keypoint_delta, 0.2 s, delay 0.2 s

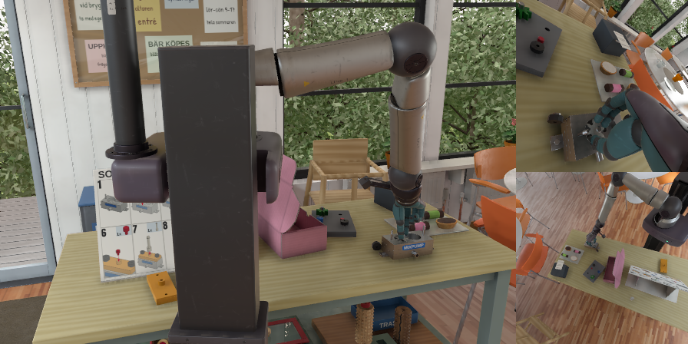R 389 528 1164, 4 100 2, 41 -3 91, 19, tips 15 30 124, 23 64 125, 6 64 125, -10 40 66, -22 39 60. Base. Camera 589, -1 28 96, 100 2 0

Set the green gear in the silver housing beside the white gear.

R501488501497499495501499503t500500500i500500500m501500500r500500500l500500500 B500500500
